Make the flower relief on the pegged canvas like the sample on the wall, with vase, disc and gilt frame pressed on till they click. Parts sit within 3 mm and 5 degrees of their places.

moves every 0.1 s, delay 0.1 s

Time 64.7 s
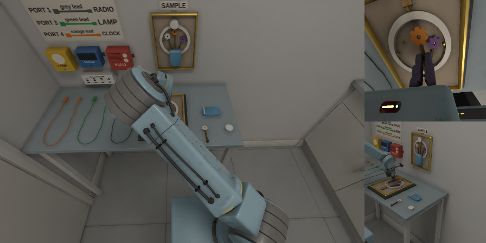C551 R477655399500595531600499503004e475561315

R497512504
R500508500500500500500
hold
hold
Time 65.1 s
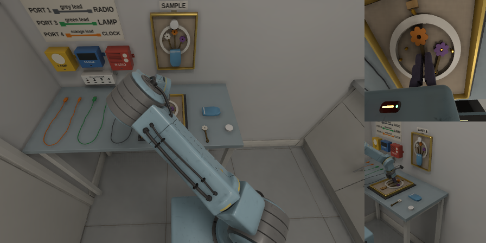C551 R475660401499595532600500503004e474565318

hold
R500500500
R499501500
R499503500500499500500
R500504500
R500505500
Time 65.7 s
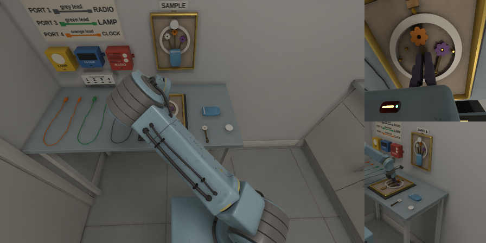C551 R475661401499595532600500504004e474565318

R500506500
R500506500
R500505500
hold
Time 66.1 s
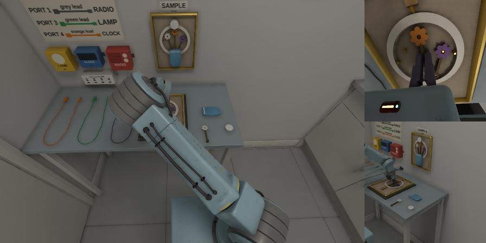C551 R475663401499595532600500504004e473566319

hold
R500500500500500500510
R500500500500500500509
hold
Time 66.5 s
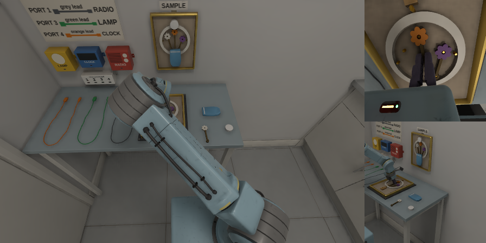C551 R475664401499595532600500504007e473567319

hold
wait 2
R501499500
R501492499
R501484496
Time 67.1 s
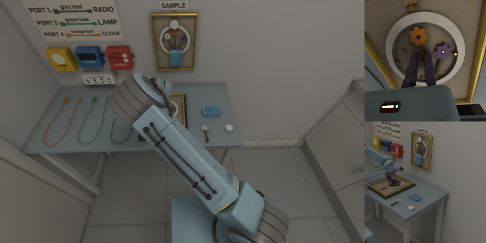C551 R475663401499595532600500504015e473567319

R506478490
R514477485
R525481480
R533489475499499500500
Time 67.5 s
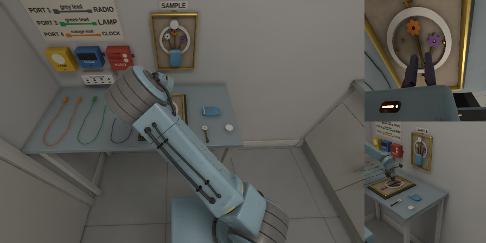C551 R479654396499595532600500504015e476559315

R538496473499498500500
R539499473
R540500473500499500500
R540501473499498500500
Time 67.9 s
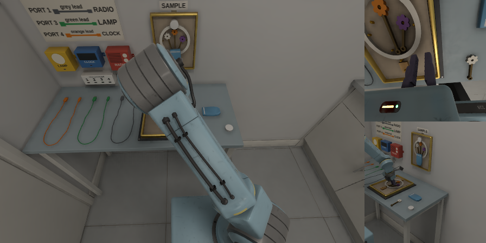C551 R496652384498595532600500507015e486547312

R539501474
R538501474499499500500
R535502476500499500500
R529503480500499500500
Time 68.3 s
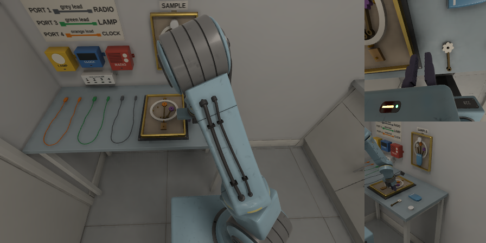C551 R513652373497595531600500509015e503537313

R524504483499499500500e527492504
R521506485e513498504
R516510488e498504505
R513512491500499500500e487509506
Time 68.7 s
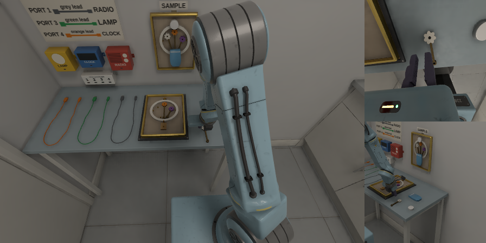C551 R523654366497595531600500510015e516533315

R510511493e486509506
R508508495
R505506497
hold
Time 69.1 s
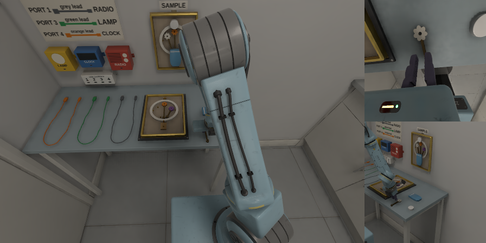C551 R527658363496595531599500510015e511536318

hold
hold
R499505503500500499500
R499510506
